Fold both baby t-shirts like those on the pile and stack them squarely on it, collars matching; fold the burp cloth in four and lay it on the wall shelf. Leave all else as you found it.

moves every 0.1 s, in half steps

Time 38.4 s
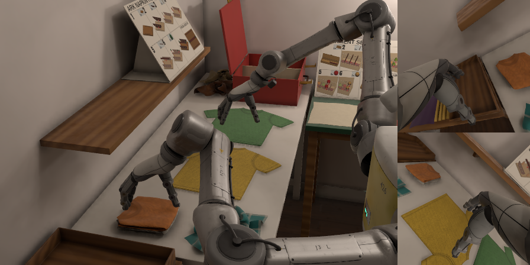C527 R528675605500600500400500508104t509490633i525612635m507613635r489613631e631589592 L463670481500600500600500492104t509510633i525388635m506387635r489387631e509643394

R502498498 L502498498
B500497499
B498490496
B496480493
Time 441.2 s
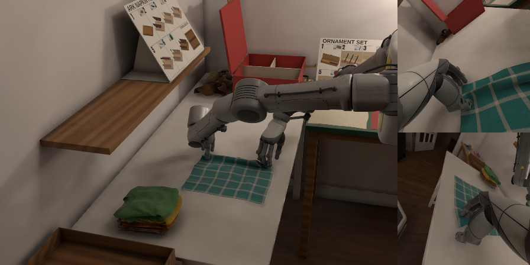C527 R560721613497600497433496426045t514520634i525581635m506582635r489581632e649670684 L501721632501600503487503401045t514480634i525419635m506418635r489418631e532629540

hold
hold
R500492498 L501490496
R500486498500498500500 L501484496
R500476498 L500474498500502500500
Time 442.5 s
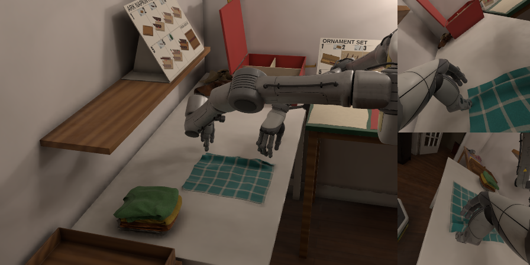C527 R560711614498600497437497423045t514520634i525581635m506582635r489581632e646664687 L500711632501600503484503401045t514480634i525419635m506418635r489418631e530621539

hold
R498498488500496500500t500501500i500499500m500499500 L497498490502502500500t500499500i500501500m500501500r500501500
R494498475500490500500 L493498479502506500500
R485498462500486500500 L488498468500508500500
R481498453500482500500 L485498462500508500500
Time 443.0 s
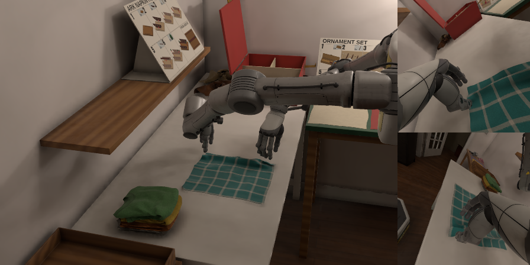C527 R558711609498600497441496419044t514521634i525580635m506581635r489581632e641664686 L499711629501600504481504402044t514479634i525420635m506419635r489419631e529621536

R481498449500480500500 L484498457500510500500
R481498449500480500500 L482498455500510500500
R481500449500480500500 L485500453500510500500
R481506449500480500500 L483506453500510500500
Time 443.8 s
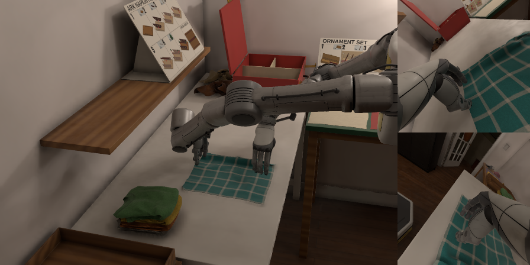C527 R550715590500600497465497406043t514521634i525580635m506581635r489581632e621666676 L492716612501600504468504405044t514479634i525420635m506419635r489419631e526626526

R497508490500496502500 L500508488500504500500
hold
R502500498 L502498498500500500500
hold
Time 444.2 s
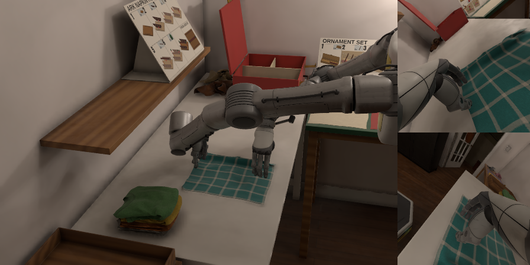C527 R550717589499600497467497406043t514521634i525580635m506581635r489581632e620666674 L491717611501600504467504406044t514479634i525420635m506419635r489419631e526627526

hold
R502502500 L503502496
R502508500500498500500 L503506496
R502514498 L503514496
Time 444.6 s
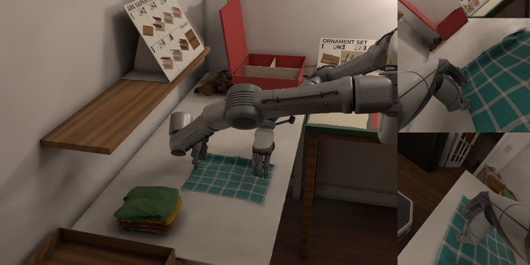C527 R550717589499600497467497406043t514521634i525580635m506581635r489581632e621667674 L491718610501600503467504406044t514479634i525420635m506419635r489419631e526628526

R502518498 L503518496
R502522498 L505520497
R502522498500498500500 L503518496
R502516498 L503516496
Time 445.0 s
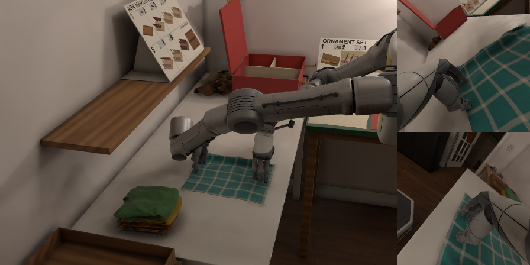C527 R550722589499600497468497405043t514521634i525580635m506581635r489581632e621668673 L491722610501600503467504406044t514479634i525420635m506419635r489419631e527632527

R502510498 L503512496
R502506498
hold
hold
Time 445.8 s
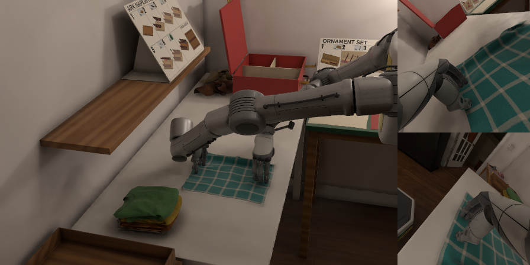C527 R550723589499600498468497405037t514522634i525575635m506575635r489575632e621669673 L491723610501600503467503406037t514478634i525425635m506424635r489424631e528633528

Rt501505500i500495500m500495500r500494500 Li500504500m500505500r500505500
Rt501505500i500495500m500495500r500494500 Lt501495500i500504500m500505500r500505500
Rt501506500i500495500m500495500r500494500 Lt501494500i500505500m500505500r500505500
Rt501506500i500495500m500495500r500494500 Li500505500m500505500r500505500
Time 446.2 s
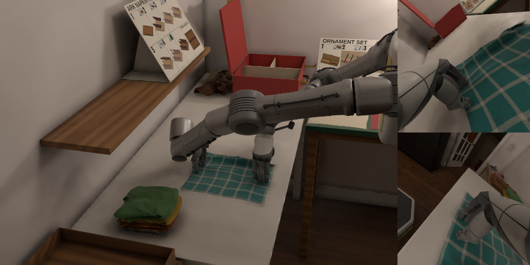C527 R550723589499600498468497405028t514524635i525569636m506569635r489567632e621668673 L491723610500600503467503406029t514475635i525430635m506431635r489431631e528633528

Rt501507500i500495500m500495500r500494499 Lt501494500i500505500m500505500r500505500
Rt501507500i500495500m500495500r500494499 Lt501493500i500505500m500505500r500505500
Rt501507500i500495500m500495500r500494500 Lt501493500i500505500m500505500r500505500
Rt501508500i500494500m500495500 Lt501492500i500505500m500505500r500505500
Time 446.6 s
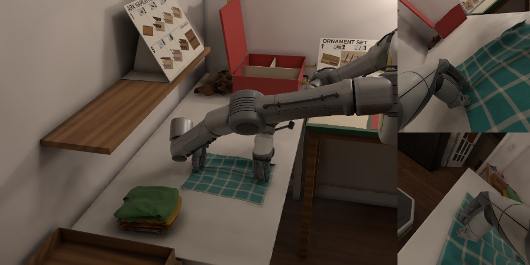C527 R550723589499600498468497405017t515529635i525562636m506562636r489560631e621668673 L491723610500600503467503406018t515470635i525436635m506437635r489437631e528633528

Rt501508500i500494500m500495500r500495500 Lt501492499i500505500m500505500r500505500
Rt501508500i500494500m500494500r500494500 Lt501492499i500505500m500505500r500505500
Rt501504499i500494499m500494499 Lt501492500i500505500m500505500r500505500
Ri500494499m500494500r500495500 Lt501494500i500505500m500506500r500505500
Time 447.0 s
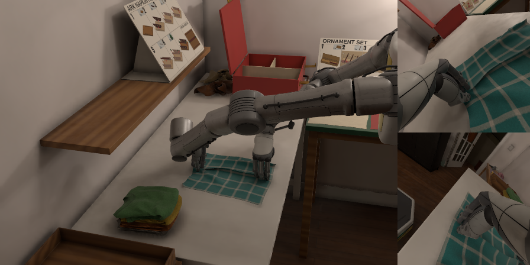C527 R550723589499600497468497405005t516534635i525555636m506555635r489554632e621668673 L491723610501600503467503406007t516464635i525442636m506441636r489443632e528633528

Rt500501499i500495499m500495500 Lt500498499i500506499m500506499r500505500
Rt502518495i498492497m500497498 Lt500499499i500506499m500502499r500505500
Rt504534487i496485492m499494495 Lt502481494i498508497m500505497
Rt506543479i494480489m499490493 Lt504465487i496515493m499509495
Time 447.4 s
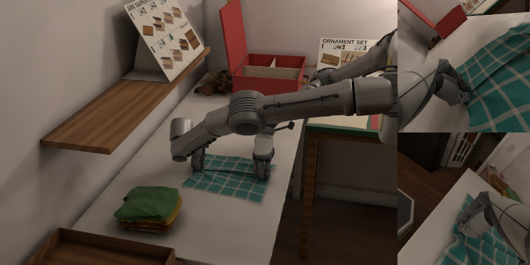C527 R550723589499600497468497405000t517540634i522553635m506553634r489551632e621669673 L491723610501600504467504406002t516463635i526446635m507444636r489449632e528633528

Rt505539479i496479488m499490494 Lt506455477i494521488m499513493
Rt505538479i497477488 Lt506458478i493521489
Rt505538479 Lt506459478i491520489
Rt505537480 Lt506459478i493522488
Rt505538480m501490495 Lt506459478i494523488m498514493
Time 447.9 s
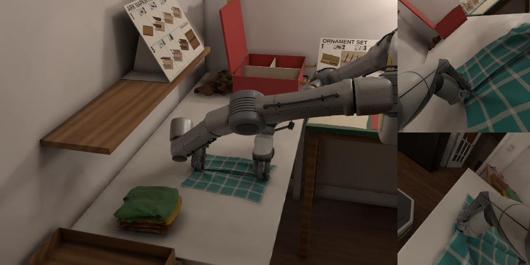C527 R550723589499600497468497405000t517542633i524554635m504552634r489551632e621669673 L491722610501600504467504406000t517459634i526445636m508443636r489449632e528633527

Rt505538480 Lt506459478
Rt505538480i494476488 Lt506459478i493524488
R502500498t505538479 L503506496t506458478
R502496498t505538479r500501500 L503502496t506458478
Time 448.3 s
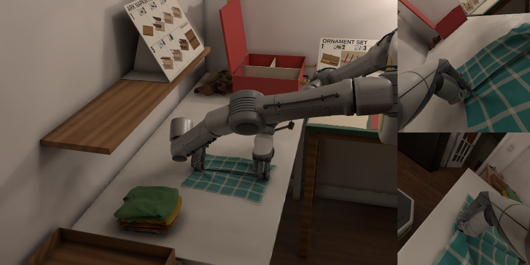C527 R550723589499600497468497405000t517543633i525553635m504551634r489550631e621669673 L491722610501600504467504406000t517459634i526445636m510444636r489449632e528633527

R502488498t505538479m502490495 L503494496t506458478m496514493
R505480497t505538479 L503484496t506458478i493525488m496515493
R505472497t505538480 L502476498t506458477
R504470499t505537480 L500470498t506458477
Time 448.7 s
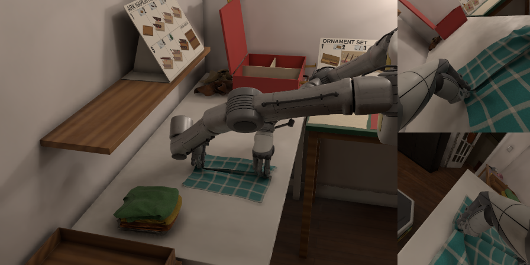C527 R550720589499600497468496405000t518544633i525553635m503551634r489549630e621667674 L491720610501600503467504406000t517459635i525445636m504447635r489449632e527630526

R502470498t505537479 L500468498t506457477i493525487
R502472498t505538478m503490494 L502470498t506457476
R502476498t505538479 L500472498t506457477r500499500e497482506
R502480498t505537479 L501478496t506458477
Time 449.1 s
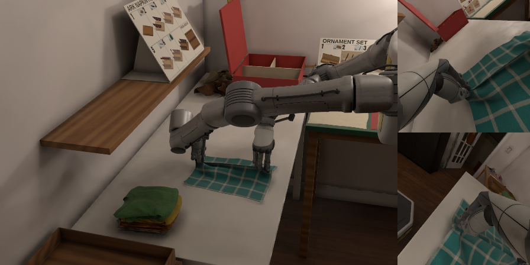C527 R550714589499600497468497405000t518544633i525553635m503551634r489549630e619665675 L491715610501600503467504406000t517458634i526445636m503448635r489450631e525624525

R502486498t505537479 L500482498t506458477
Rt505537479 Lt504466480
Rt505537479 Lt503470482
Rt505537479 Lt503470482
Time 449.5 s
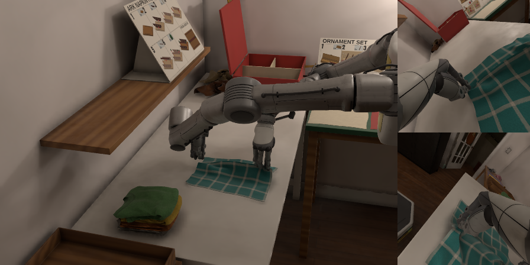C527 R550712589499600497468497405000t518545633i526553635m503550634r489549630e619664675 L491712610501600503467504406000t519447631i527443637m505458630r489449631e525622525

Rt505537479 Lt501484492i494518492m501495502r500498500
Rt505537479 Lt501484492i495517492r500496500
Rt505537479 Lt501483492i495518492
Rt505537479 L504498499t501482491m500498501
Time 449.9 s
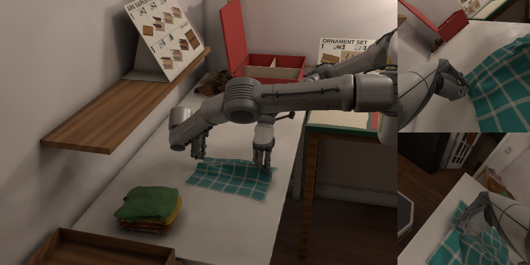C527 R550713589499600497468497405000t518545633i526553635m503550634r489549630e619664675 L491713610501600503467504406000t519447631i528443636m506454631r489446631e525622525

Rt505537479 Lt503485492i494516493
Rt505537479 Lt502491494i501516494m500496502
Rt505537479 Lt501498497i502512496m500495503
Rt505537479 Lt499506501i500505499m501493504
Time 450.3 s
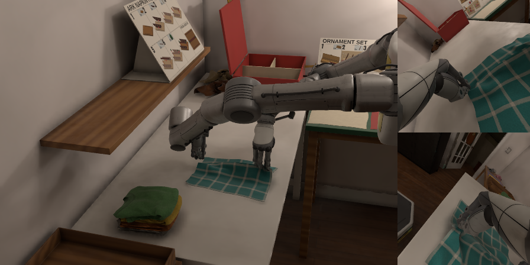C527 R550713589499600497468497405000t518545633i526553635m503550634r489549630e619664675 L491713610501600503467504406000t519448631i526442637m506454631r489445631e525622525

Rt505537479 Lt499507501i499503499
Rt505537479 Lt499506501
R502492500t505537479 L502494498m500494503
R502482500t505537479 L502484498
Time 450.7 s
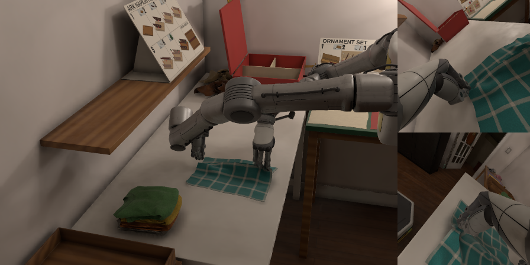C527 R550712589499600497468497405000t518545633i526553635m503550634r489549630e619664676 L491712610501600503467504406000t518453631i526445636m506452632r489445631e525622525

R502470500t505537479 L502470498i500499500
R504458501t505537479 L502458498t500502500
R506450501t505537479 L500448498t500501500
R504446503t505537479 L502446498
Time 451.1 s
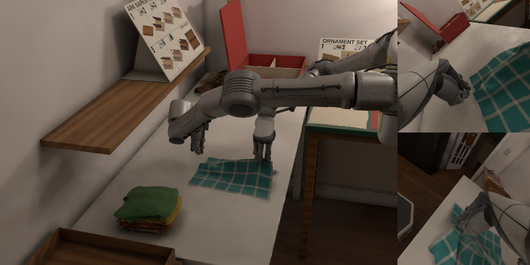C527 R550704589499600497468496405000t518545633i526553635m503550634r489549630e618660677 L491705610501600503467503406000t518456632i525446636m506447635r489445631e524616523

R504446503t505537479 L502446500
R504448503t505537479 L502446500
R504446503t505537479 L502446500
R505448505498500500500t505537479 L502446500502500498500
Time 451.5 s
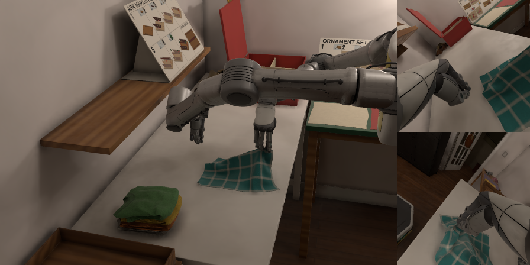C527 R551694590499600497468496405000t518545633i526553635m503550634r489549630e616654680 L491694611501600503467504406000t518457632i525446635m506446635r489445631e524607522

R505448505t505537479 L502448500
R505448505496500501500t505537479 L504446501504500499500
R506452503t505537479 L504452501
R504460503498500502500t505537479 L502460500502500498500
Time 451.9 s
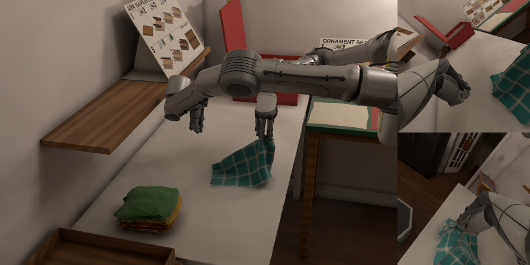C527 R551683591498600494468494405000t518545633i526553635m503550634r489549630e616649683 L491683611501600506467506406000t518457632i525446635m506446635r489445631e524601519

R504474503t505537479 L502474500502500498500
R502488502498500500500t505537479
Rt505537479
Rt505537479 L502498498
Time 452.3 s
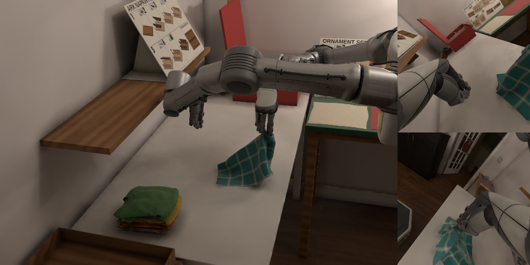C527 R551680592498600493468493405000t518545633i526553635m503550634r489549630e616647683 L491680611502600507467507406000t518457632i525446635m506446635r489445631e524599519

Rt505537479
Rt505537479
Rt505537479
Rt505537479
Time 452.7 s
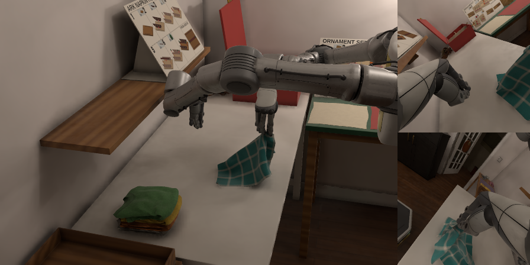C527 R551680592498600493468493405000t518545633i526553635m503550634r489549630e616647683 L491680611502600507467507406000t518457632i525446635m506446635r489445631e524599519

Rt505537479
Rt505537479
Rt505537479
R503504496t505537479 L503500492500496500500t499503500i502491502m501497500r500496500
R505510497t505537479 L504504484500488500500t498513501i503485503m501487501r500487501
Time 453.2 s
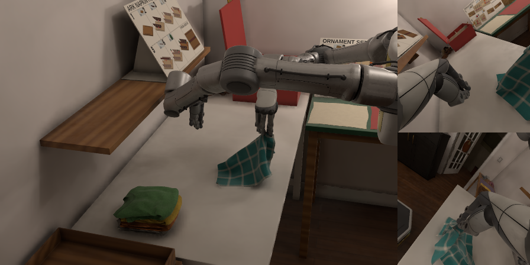C527 R552681592498600493468493405000t518545633i526553635m503550634r489549630e616648683 L491681611502600507469507405000t517458632i526444636m506445635r489443631e524599518

R505520495t505537479 L504508474500478500500t497520501i502477502m500483500r500483501
R507530493500502500500t505537479 L505512464500472500500t497518501i501478501m500481500r500483500
R507536493500504500500t505537479 L506514460500468500500i499487499m500487500
R507536495t505537479 L508514461500466500500t499503500i499495498r500494499
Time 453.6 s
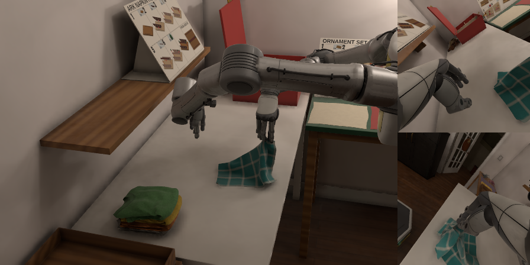C527 R552687591498600493467493406000t518545633i526553635m503550634r489549630e617651682 L492684604501600507489507401040t514478633i527421638m507423635r489424632e523596509

R507536495500504500500t505537479i492476487 L507514463500466500500i499499498m500498500
R507534495500504502500t505537479 L507516465500466500500t500499501i499500499
R507536497500504502500t505537479 L509516467500466500500
R507536497502504500500t505537479 L509516467500466500500
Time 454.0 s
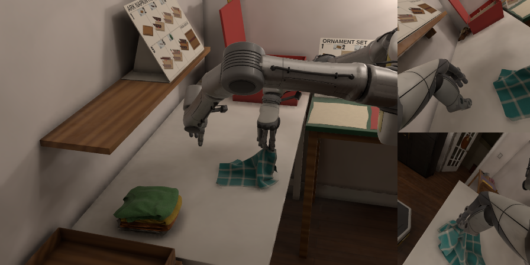C527 R553694590497600493465493407000t518546633i526553635m503550634r489549630e620657681 L493687598500600507511507401040t514478634i525421636m507422635r489422631e523592501

R507536497502506500500t505536479 L509516469500466500500t500499500
R507534497500506500500t505536479 L509516469500466502500t500499500i499501499
R507534497500506500500t505536479 L510516471500466502500
R507534497t505536479 L510518471500466500500
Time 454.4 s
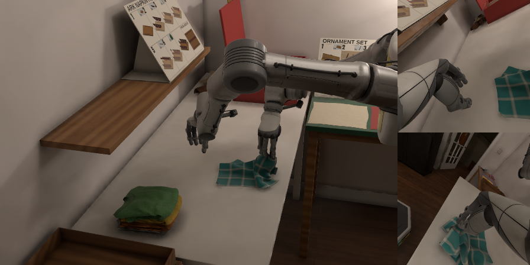C527 R554703590498600494461494408000t518546633i526553635m503550634r489549630e623662680 L494691591497600507538507408038t514477634i524422635m507422635r489422631e524589497

R505534497500506502500t505536479 L510520473500466500500
R506536499500506502500t505536479 L510520473500466500500
R506536499500506500500t505536479 L510518475498466500500
R506534499500508500500t505536479 L512518475498466502500e498508502
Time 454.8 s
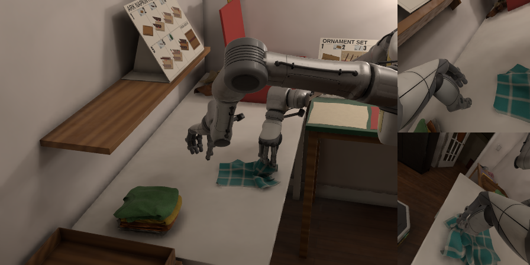C527 R555710589497600494457493410000t518546633i526553635m503550634r489549630e626667678 L496695585496600506560507420038t514476634i524422635m507422635r489422631e524589496

R504528499t505536479 L511516481500472502500
R505522497500504500500t505536479 L508514485500478500500
R502512498t505536479 L505508491500486500500
R502504500500502500500t505536479
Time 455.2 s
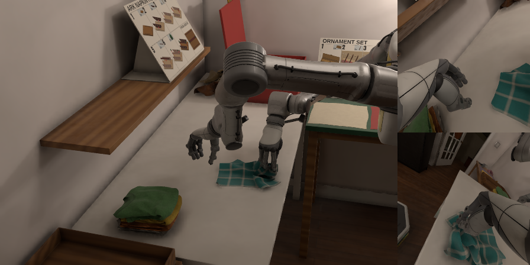C527 R555714589497600494455493411000t518546633i526553635m503550634r489549630e629670676 L497698582496600506570507429038t514476634i524422635m507422635r489422631e523591495

Rt505536479
Rt505536479
Rt505536479
Rt505536479
Rt505536479
R502500500t505536479 L500498502
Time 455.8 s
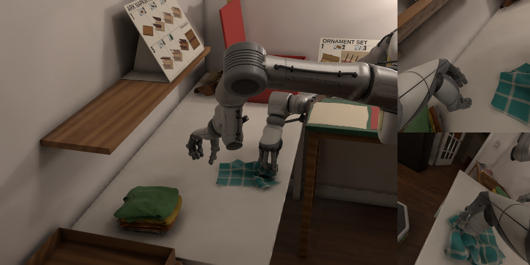C527 R555714589497600494454493411000t518546633i526553635m503550634r489549630e629670676 L497698583495600505570507429038t514476634i524422635m507422635r489422631e523591496

Rt505536479
Rt505536479
Rt505536479
Rt505536479
Rt504534481i492478488m502491495r500503501
Rt501519491i496492496m503501499r500509502
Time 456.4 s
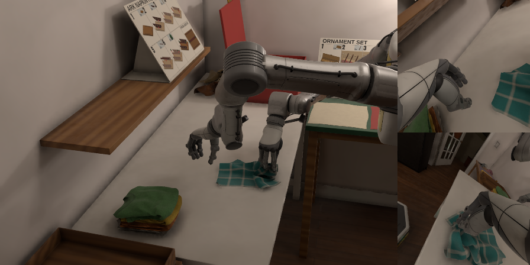C527 R555714589497600494454493411000t518546633i526553635m503550634r489549630e629670677 L497698583495600505570507429038t514476634i524422635m507422635r489422631e523591496

Rt498492500i499511500m502519502r500519502
Rt496476502i499523500m500521502r500526500
Rt495472502i499521500m500519501r500522500
Rt497482501i499517500m500514500r500511499
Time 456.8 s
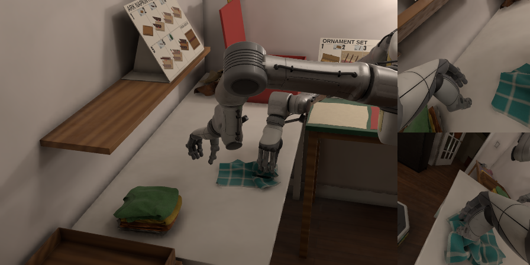C527 R555714589497600494454493411029t515528634i525574636m507572635r489576632e629670677 L497698583495600505570507429038t514476634i524422635m507422635r489422631e523591496

Rt499494500i499506499m500508500
Ri500501499m500504500
Rt500501500
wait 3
R502492500
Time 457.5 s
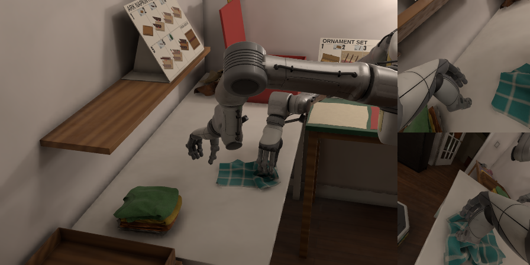C527 R555714589497600494454493411041t514522634i525580635m507579635r489579632e629670677 L497698583495600505570507429038t514476634i524422635m507422635r489422631e523591496

R502482500500502502500
R502472502
R502468502500502500500e493494503
R502464502500504500500
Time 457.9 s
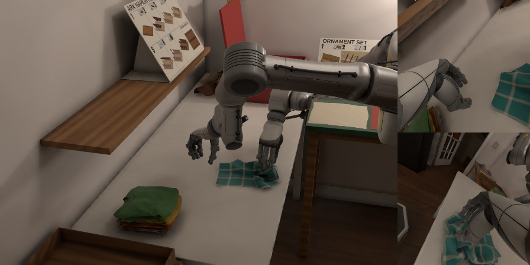C527 R555710590497600494453493412041t514522634i525580635m507579635r489579632e629669677 L497698583495600505570507429038t514476634i524422635m507422635r489422631e523591496

R502464500
R500468500500502500500
R500478502
R502488500
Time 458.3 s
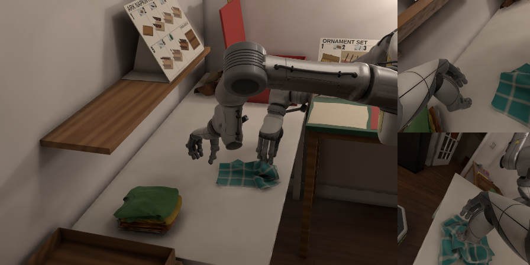C527 R555704590496600494452493413041t514522634i525580635m507579635r489579632e628667678 L497698583495600505570507429038t514476634i524422635m507422635r489422631e523591496

hold
hold
hold
R500496512500504500500 L506500499500496500500e498510502
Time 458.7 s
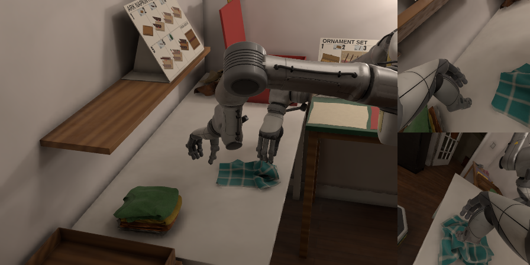C527 R555703590497600494451493413041t514522634i525580635m507579635r489579632e627667679 L497698583495600505570507429038t514476634i524422635m507422635r489422631e523591496

R500492528500506500500 L510504499498490500500e496518499
R499488546500508500500 L516510500498484500500e495524503
R496486556500508500500 L520514503500480500500e495532507
R491488563500510500500 L521518505500476500500e494538513
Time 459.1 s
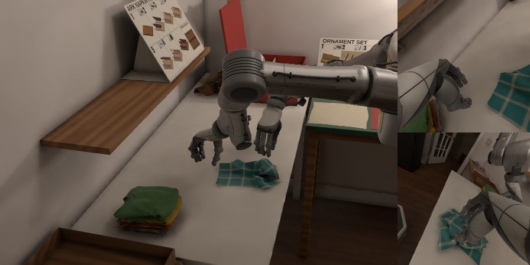C527 R554701600496600494446493416041t514522634i525580635m507579635r489579632e632664683 L500700583495600504579506439038t514476634i524422635m507422635r489422631e523595496

R489490565502512500500 L526520504498474500500e495536521
R487494565502512500500 L528524504498472500500e495528532
R485496562500512500500 L529524506500472500500
R481498560500514500500 L529524510500472500500
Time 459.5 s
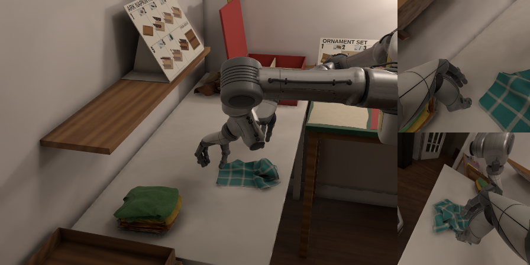C527 R551700614496600494439493421041t514522634i525580635m507579635r489579632e637659688 L505706584495600503589506455038t514476634i524422635m507422635r489422631e522601501

R480502558502514500500 L531526511498470498500
R476504555502514498500 L533526511498470498500
R474506555502514498500 L533528513498470500500
R470508552502514498500 L533536513498474500500e504538553
